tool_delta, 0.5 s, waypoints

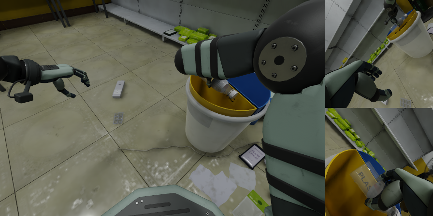R 213 344 455, 21 97 15, 78 -26 56, 49, tips 13 8 104, 18 70 105, 4 70 105, -11 69 102. L -275 305 358, 16 97 20, -62 25 -75, 44, tips 13 -11 104, 17 -67 105, 4 -68 106, -11 -68 102. Base. Head -6 48. Camera 783, 0 74 67, 100 0 0

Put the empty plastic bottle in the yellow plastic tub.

R501488537500501499517t500489500i500509500m500509500r500509500 L500500500500500500499t500500500i500500500r500500500 B500500500 E499500
